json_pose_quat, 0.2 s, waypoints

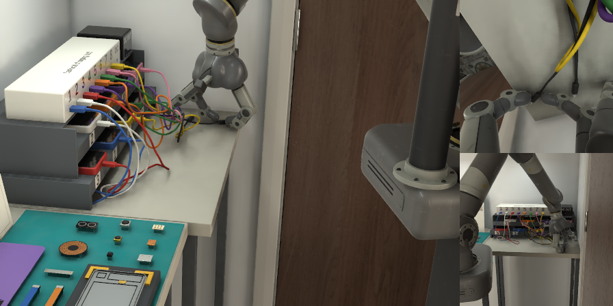R 520 356 857, 19 -9 -98, 63 78 5, 18, tips 0 -22 158, 30 124 158, 0 19 160, -30 122 160. Base. Camera -944 607 1415, 90 -17 -39, -17 -99 4
{"arm": {"position": [0.520, 0.356, 0.857], "rotation": [0.106, 0.332, 0.937, -0.010], "gripper": 0.018, "thumb": [0.000, -0.022, 0.158], "index": [0.030, 0.124, 0.158], "middle": [0.000, 0.019, 0.160], "ring": [-0.030, 0.122, 0.160]}, "base": [0.000, 0.000, 0.000]}

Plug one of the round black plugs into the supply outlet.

{"arm": {"position": [0.517, 0.359, 0.857], "rotation": [0.106, 0.362, 0.926, -0.013], "gripper": 0.017, "thumb": [0.000, -0.021, 0.158], "index": [0.030, 0.125, 0.157], "middle": [0.000, 0.020, 0.159], "ring": [-0.030, 0.125, 0.157]}}
